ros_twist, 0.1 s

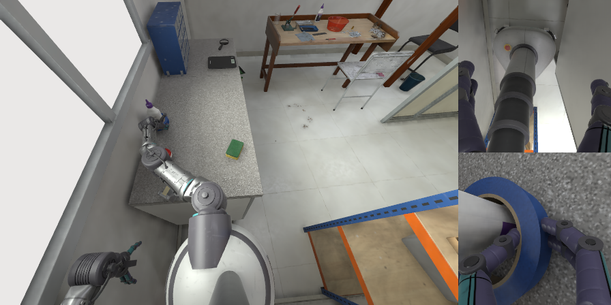R 283 -660 37, -4 -69 -72, -79 46 -40, 14, tips 0 -14 96, 8 9 97, -8 13 96. L 272 -49 76, 0 0 -100, 0 -100 0, 83, tips 0 50 96, 8 -49 97, -8 -49 97. Camera -25 -69 665, -4 -52 -85, -100 8 0

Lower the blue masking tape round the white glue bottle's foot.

right_twist: {linear: {x: 0.000, y: -0.002, z: -0.042}, angular: {x: 0.00, y: 0.00, z: 0.00}}
right_gripper: {position: 0.000}
right_thumb: {thumb_x: 0.000, thumb_y: 0.000, thumb_z: 0.000}
right_index: {index_x: 0.000, index_y: 0.000, index_z: 0.000}
right_middle: {middle_x: 0.000, middle_y: 0.000, middle_z: 0.000}
left_twist: {linear: {x: 0.000, y: 0.000, z: 0.000}, angular: {x: 0.00, y: 0.00, z: 0.00}}
left_gripper: {position: 0.083}
left_thumb: {thumb_x: 0.000, thumb_y: 0.000, thumb_z: 0.000}
left_index: {index_x: 0.000, index_y: 0.000, index_z: 0.000}
left_middle: {middle_x: 0.000, middle_y: 0.000, middle_z: 0.000}
